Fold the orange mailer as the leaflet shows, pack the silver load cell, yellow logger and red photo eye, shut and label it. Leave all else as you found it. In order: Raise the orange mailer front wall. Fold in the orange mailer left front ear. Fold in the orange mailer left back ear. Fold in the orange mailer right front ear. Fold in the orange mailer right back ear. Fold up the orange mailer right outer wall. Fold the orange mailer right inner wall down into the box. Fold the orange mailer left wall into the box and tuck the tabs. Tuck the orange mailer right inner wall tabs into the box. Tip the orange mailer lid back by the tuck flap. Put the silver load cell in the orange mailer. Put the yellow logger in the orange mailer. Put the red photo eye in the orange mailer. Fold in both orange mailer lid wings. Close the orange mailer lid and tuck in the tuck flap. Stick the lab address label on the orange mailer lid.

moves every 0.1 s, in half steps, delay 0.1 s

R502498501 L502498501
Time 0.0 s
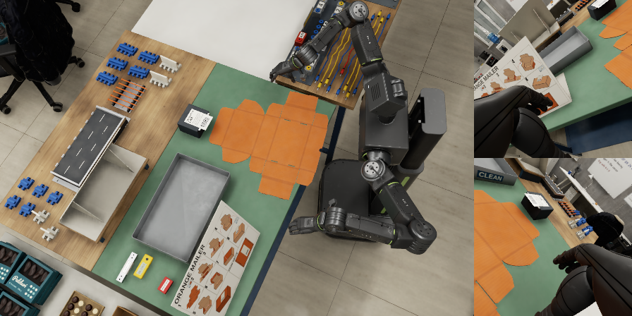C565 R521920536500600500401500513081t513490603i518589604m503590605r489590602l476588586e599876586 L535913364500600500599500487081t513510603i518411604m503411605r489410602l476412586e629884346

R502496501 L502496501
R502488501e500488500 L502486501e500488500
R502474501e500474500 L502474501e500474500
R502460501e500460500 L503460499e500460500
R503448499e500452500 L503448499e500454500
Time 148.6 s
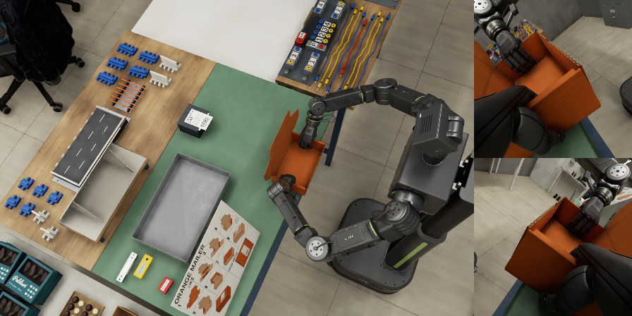C565 R550960473505599490455493411009t513524604i519545606m503546605r490557602l474566592e628908509 L526961421506600494462497408004t513469603i518453604m504452603r489451601l476451592e548905341

R504508505t500495500i500503500m500504499r500505500l501505500
R503498504t500489501i500514500m500512500r500510500l502507500
R500458504t500485501i499525497m500516501r500513500l502510498 L501512494
R497410505t500482500i499527496m500517501r500516500l501512496e494458528 L501508494
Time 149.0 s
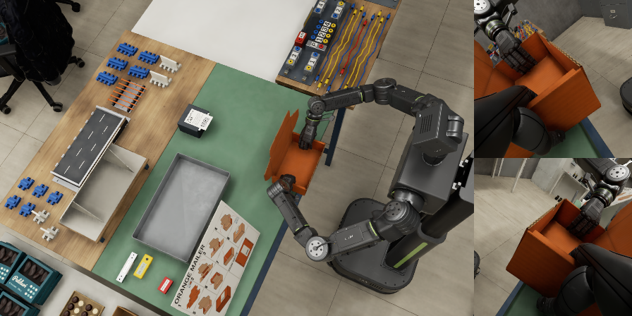C565 R551960473507599489455494411025t513516604i519553607m503554604r490565602l476574592e628908509 L526961421506600494462497408004t513470603i518454604m504452603r489451601l476451592e548905341

R496372503t500481500i499521498m500519501r500517500l501510495e493442537
R497364501498504499500m500516500l500508496e495444534 L499506497
R501390498497522505500t500494500l500505497 L487506516499500497500t502477490i499511495r501501500l501502499
R502422496495542513500t500501500i500501501r499500500 L473506540
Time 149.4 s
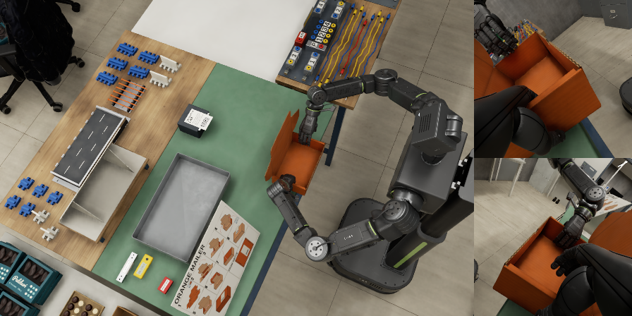C565 R550939474508599488453493412069t513495605i518578605m503576606r490584602l477585587e627900514 L526961421507600494462497408004t513470603i518454605m504452603r489451601l476451592e548905340

R502446496492556518500t500503500r500497500 L462508561499502497500
R503454499490560522500t500504500r500496500l499501499 L459508571
R503456499492562523500r500496500l499501500 L458510573498502499500i499512495r500501500l500499500
R502456496492562523500l499500500 L459510566
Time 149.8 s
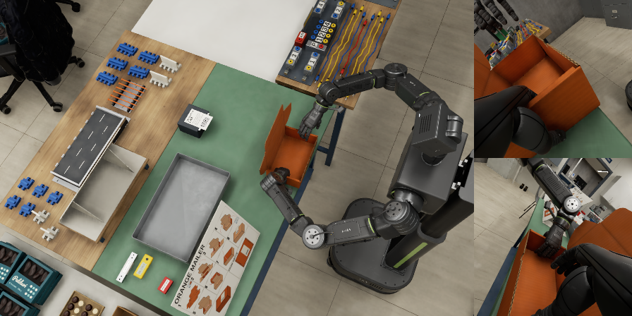C565 R550929473492598484428484432067t513499605i518579606m503579605r490581602l477584588e637897519 L519961431507600494461497408004t514470604i518454604m504453603r490452601l477453591e546905352

R501456494494562524500l500499500 L470510545500502500500
R498456492493562526500l500498501
R493454492492560527500l500497502 L496510507
R487454491494560528500
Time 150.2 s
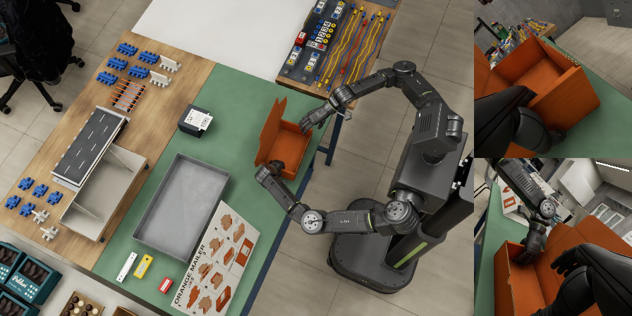C565 R549921473473595488412470464066t513500605i518579606m503579605r490579602l476584588e646897521 L514961439507600494460497409004t515470604i519454604m504453603r490452601l477451591e545903365

R473452494498558533500l500497502
R459450496500558537500
R446450495503556540500
R434450496505554544500
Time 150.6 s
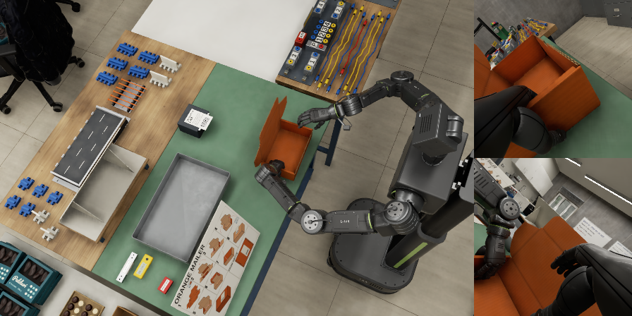C565 R544912472452587499413452495066t513500605i518578606m503579605r490579602l476580590e645906516 L514961439507600494460497409004t515470604i519454604m504453603r490452601l477451591e545903366

R428450495507552545500
R426452494510552544500
R424452493510552544500 L501514498
R430456491509548542500 L501518498t500476489r500502499
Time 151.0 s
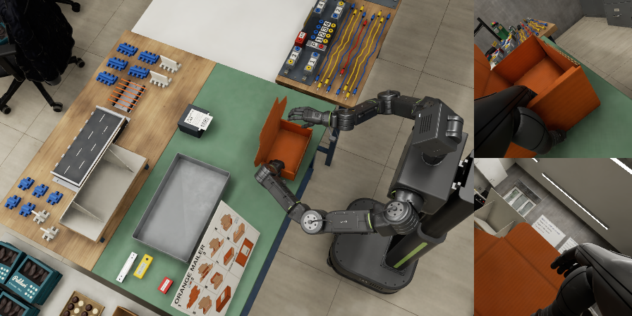C565 R531902472433571520431430518066t513500605i518578606m503579605r490579602l476580590e633919501 L514961439507600494460497409004t515470604i519454604m504453603r490452601l477451591e545903366

R449470493507534529500
Lt501476489i498510496
R491498500
hold
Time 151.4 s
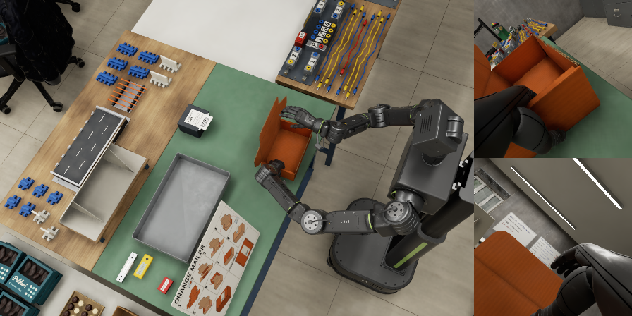C565 R523896471428559536447419527066t513500605i518578606m503579605r490579602l476580590e623924487 L514961439507600495460498409004t515470604i518454604m504453603r490453601l477451591e545903366

hold
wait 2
R497502501
R496502503
hold
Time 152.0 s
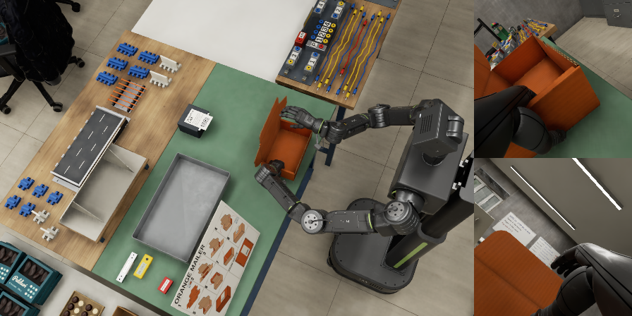C565 R523897471428559536447419527066t513500605i518578606m503579605r490579602l476580590e623924487 L514961439507600495459498409004t514470604i517454604m504453603r490453601l477451591e545903366

hold
hold
R465490506503494504500
R430480512505490507500e462470511
R404478525505490507500
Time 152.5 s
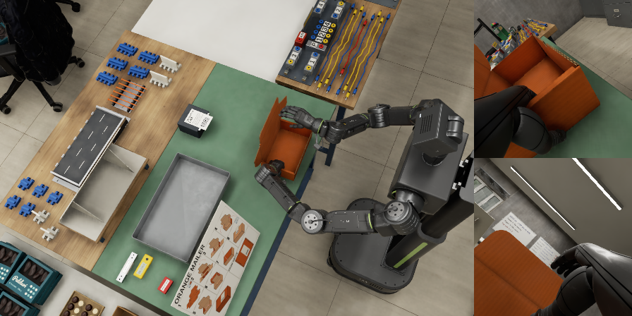C565 R521896471427559535447419526066t513500605i518578606m503579605r490579602l476580590e622923487 L514961439507600495459498409004t514470604i517454604m504453603r490453601l477452591e545903366

R401488535
R427514529
R458542518
R482560508
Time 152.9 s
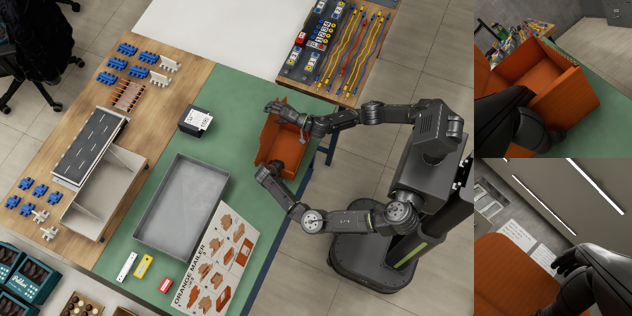C565 R505894476424556534449417522066t513500605i518578606m503579605r490579602l476580590e614917488 L514961439507600494459498409004t514470604i517454604m504453603r490453601l477452591e545903366

R486564508
R477558513e502506492
R465556517
R454564521t500506500i500494501m500498500r500495500l500501500
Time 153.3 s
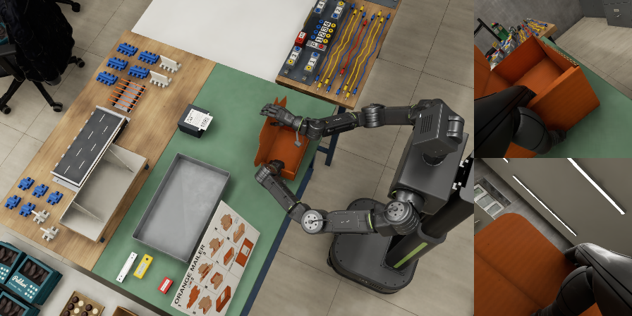C565 R502902477423555534450416521068t513500605i518582605m503579605r490579602l476587586e614919485 L514961439507600495460498409004t514470604i517454604m504453603r490453601l477452591e545903366

R452576521t500507501
R453584522t500499500i500489503m501500500r500501500l500491505
R460568519i500492502m500501500l500491505
R466562516i500494501r500503500l500491504
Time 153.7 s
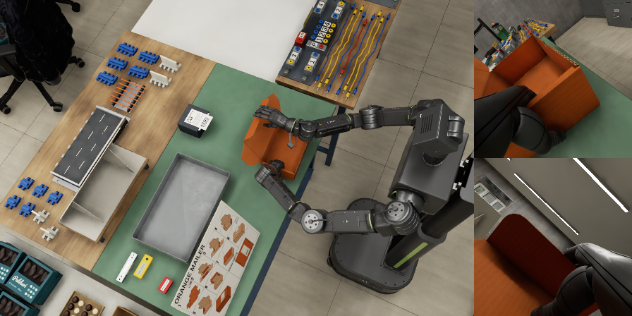C565 R495912480424556534449417521063t513504605i518582605m503577605r490576602l476588586e611919483 L514961439507600495460498409004t514470604i517454604m504453603r490453601l477452591e545903366

R475556512i500495501l500493504
R504524500l500493503
R535488485l500493503
R565466474i500501500l501493503e546524525
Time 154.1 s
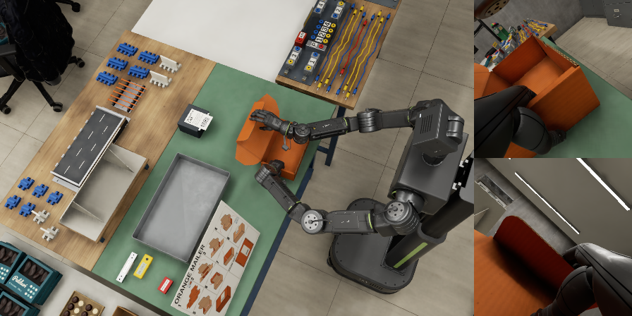C565 R491921482424555534449417521064t513500605i518576606m503578605r489579602l476581589e610919479 L514961439507600495459498409004t514470604i517454604m504453603r490453601l477452591e545903366

R576464469i500502500l501494502
R580466466i500503499l500497501
R577462467l500498500
R573454467
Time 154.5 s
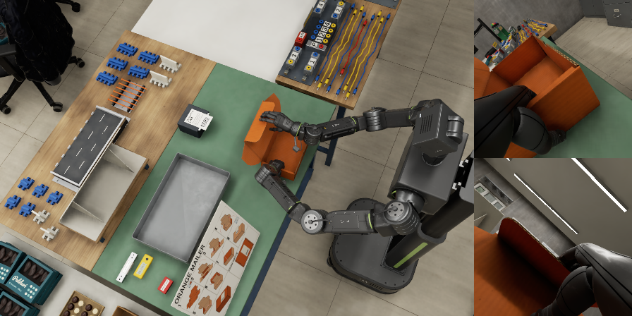C565 R503914477424555534449417522065t513500605i518577606m503578605r489579602l477574592e618923483 L514961439507600495460498409004t514470604i517454604m504453603r490453601l477452591e545903366

R569446470l500501500e532506517
R568440476498498499500l500503499
R569442486l500504499
R573460508497494496500l500505498
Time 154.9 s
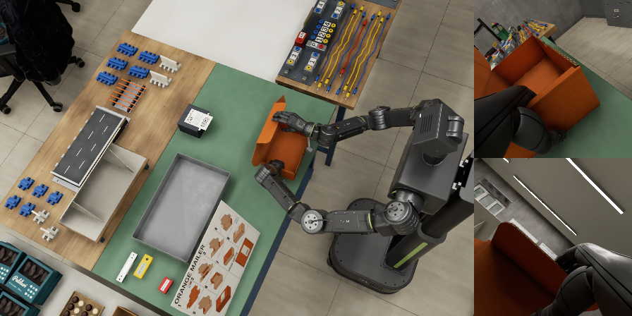C565 R516905472424556533449417522066t513500605i518579605m503578605r489579602l477573592e624925486 L514961439507600495459498409004t514470604i517454604m504453603r490453601l477452591e545903366

R577480531496490495500l499506498
R575500550494486494500 L500512496
R572512560492484493500e595474580 L499506497
R569518565492484493500e601462583 L497506514498502499500
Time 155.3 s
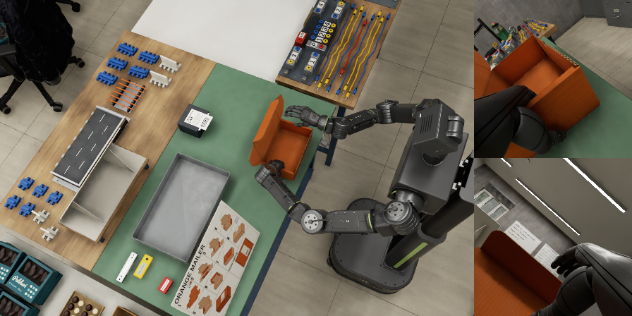C565 R529900475423558528446419521066t513500605i518579605m503579605r489579602l477578590e634925494 L514961439507600495459498409004t514470604i517454604m504453603r490453601l477452591e545903366

R569518565492484493500e605452578 L494506536498504499500
R571520566493484492500e607446570 L493506553498506499500
R570520568493484492500e609436562 L496506557500506500500
R570520568492484493500e607428554 L498506540500506500500
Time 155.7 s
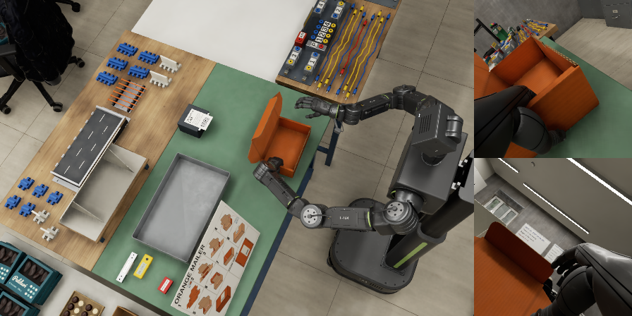C565 R541904486424562517441422519066t513500605i518579605m503579605r489579602l477580590e653917508 L513961443507600494458498409004t514470604i517453604m504453603r490453601l477451591e546901373

R569520565492482493500
R567520564492482493500
R567520564493484492500
R567520564493484492500
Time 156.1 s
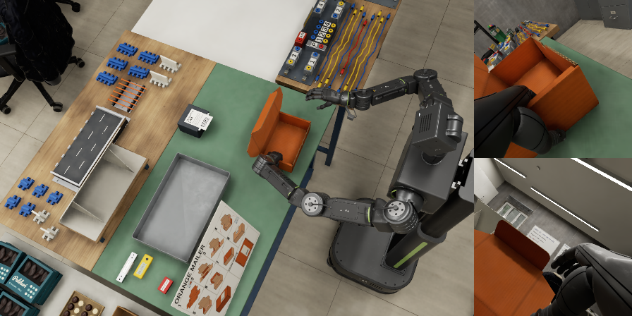C565 R553908498425566506436425516066t513500605i518579605m503579605r489579602l477580590e671903517 L512961449507600494455498411004t514469604i517453604m504453603r490453601l477451591e547899381

R565520561493486492500
R544514540496490495500
R522508519
hold
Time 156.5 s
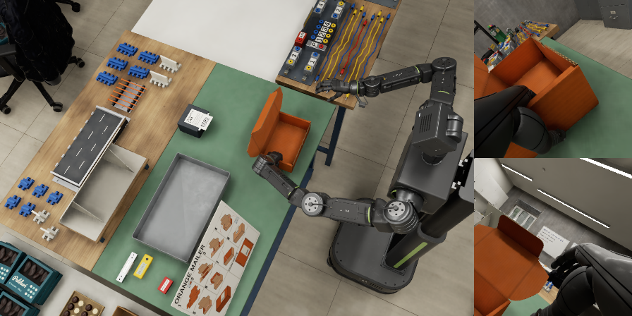C565 R564911508428569497431429513066t513500605i518579605m503579605r489579602l477580590e685891519 L512961449507600494455498411004t514469604i517453604m504453603r490453601l477451591e547899381

hold
R501500498500500500500
hold
hold
L502508496503494495500t501482493i500509496m500502499r500501500
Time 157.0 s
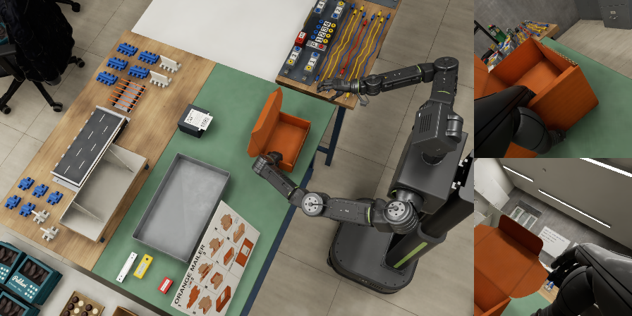C565 R565911509428569496431429513066t513500605i518579605m503579605r489579602l477580590e686890519 L512961449507600494455498411004t514469604i517453604m504452603r490453601l477451591e547899381

L498510495506488489500t500494498i500503499m500501500r500501500
L498510492509484484500t500501500i500499500m500499500r500499500
L497512489509482484500t500501500i500498500m500498500r500498500l500498500
L499512490507488488500t500501499i500497500m500497500r500497500l500497500
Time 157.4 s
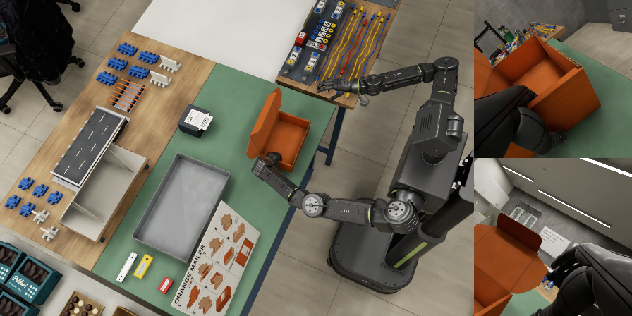C565 R565911509428569496431429513066t513500605i518579605m503579605r489579602l477580590e686890519 L512961449512599498461503408007t514472604i517453604m504452603r490452601l477451591e547900381

L498510492t500501499i500497500m500497500r500497500l500497500
L499508493t500505500i500493501m500493501r500494500l500493500
L500498496t499511501i500485501m500485502r500487501l500487500
L499456497t499516501i500477501m500479502r500480501l500486501
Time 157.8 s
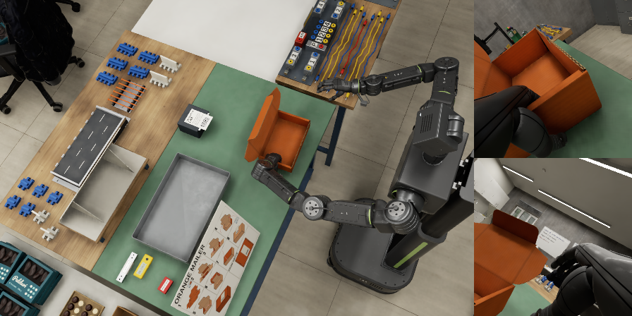C565 R565911509428569496431429513066t513500605i518579605m503579605r489579602l477580590e686890519 L512961448514599502465507407014t514475604i517449604m504448603r490447601l477445591e547901379

R499498497 L496408498498498495500t499514500i500475499m500477501r500481500l500488501e475472466
L496370498i500489499m500487500r500489500l500493500e463450455
L498358495501494498500t500505500i500499500m500499500r500497500l500494499e457432449
L506374481504474505500i500505501r500501500e465448410
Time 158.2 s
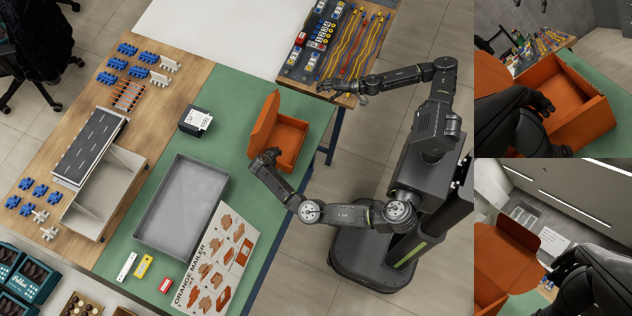C565 R564912509428569496431429513066t513500605i518579605m503579605r489579602l477580590e686890519 L511945449516599501466506406052t513490604i517425604m504425604r490427602l477431592e543897373

L512392466509452509500m500504501e477464371
L519406453513434514500l500499500
L522408448515428515500
L520404443516426516500
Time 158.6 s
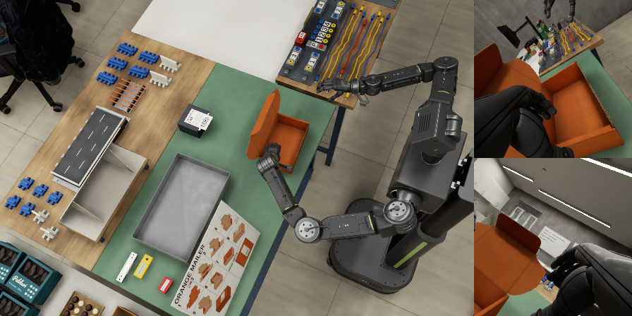C565 R564911509428569496431429513066t513500605i518579605m503579605r489579602l477580590e686890519 L512927443507599509494509401050t513492604i517430605m504429605r490429602l477427591e538889353

L516402433517428514500
L505400416517428514500
L493398400515428515500
L484394388515428515500
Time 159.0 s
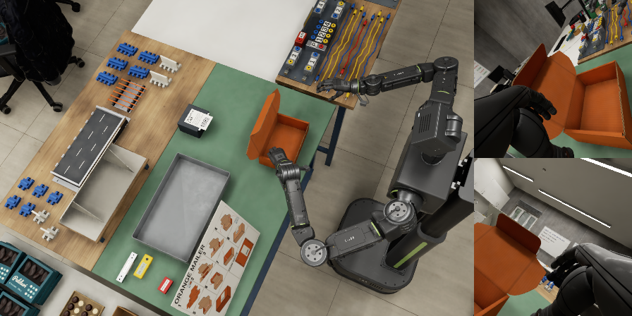C565 R564911509428569496431429513066t513500605i518579605m503579605r489579602l477580590e686890519 L513909431491598518535520409050t513492604i517430605m504429606r490429602l477427591e541882332

L482394383512428516500
L482394383512430516500
L483400390512432516500
L488430423509452509500
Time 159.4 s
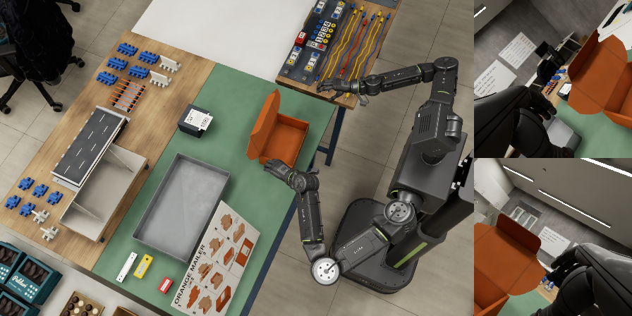C565 R564911509428569496431429513066t513500605i518579605m503579605r489579602l477580590e686890519 L510891411473595518567532433050t513492604i517430605m504429606r490429602l477427591e547875316

hold
L498490487
hold
hold
